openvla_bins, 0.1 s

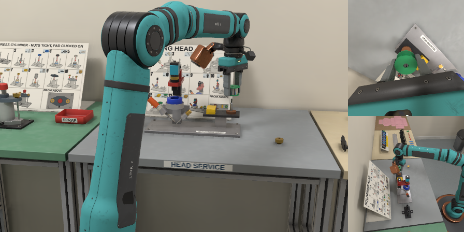R 203 -87 1451, 1 96 28, -70 21 -69, 49. Camera 468, 0 -96 -28

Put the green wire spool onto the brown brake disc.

128 128 128 128 128 128 91
